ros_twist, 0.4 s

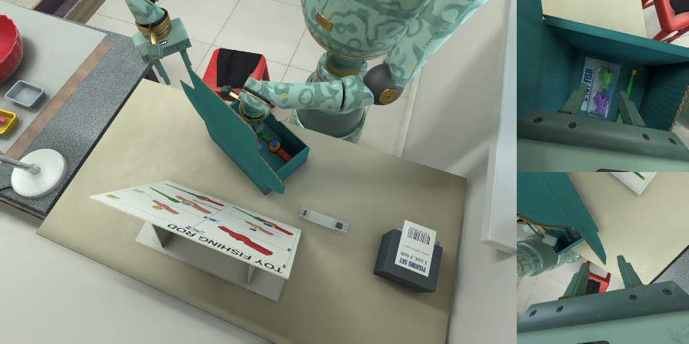R 526 -121 1024, -1 12 -99, 97 -25 -4, 51. L 441 12 827, 11 -24 -96, -99 -5 -10, 56. Base. Camera 670 422 1581, -22 -34 -92, -78 62 -4

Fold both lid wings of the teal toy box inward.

right_twist: {linear: {x: 0.000, y: 0.000, z: 0.000}, angular: {x: 0.00, y: 0.00, z: 0.00}}
right_gripper: {position: 0.051}
left_twist: {linear: {x: -0.007, y: 0.020, z: 0.179}, angular: {x: -0.03, y: 0.02, z: 0.01}}
left_gripper: {position: 0.056}
cmd_vel: {linear: {x: 0.000, y: 0.000}, angular: {z: 0.000}}
